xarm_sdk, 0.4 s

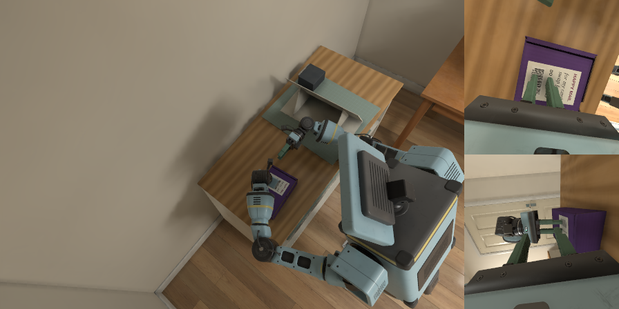R 597 -23 155, 1 99 -12, 14 -12 -98, 50. L 567 86 87, 3 -35 -94, -99 -11 1, 18. Base. Camera 172 479 1562, 39 -23 -89, -73 -66 -16
right.set_servo_cartesian([597.3, -23.2, 155.1, -97.1, -8.1, 0.7])
right.set_gripper_position(385)
left.set_servo_cartesian([566.8, 85.9, 87.4, 179.6, -20.4, -83.4])
left.set_gripper_position(140)
base.move(0.0, 0.0, 0.0)

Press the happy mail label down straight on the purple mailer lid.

right.set_servo_cartesian([596.3, -24.0, 157.2, -97.0, -8.0, 0.9])
right.set_gripper_position(465)
left.set_servo_cartesian([568.4, 87.0, 78.9, 179.9, -20.4, -83.4])
base.move(-0.2, 0.1, 0.0)
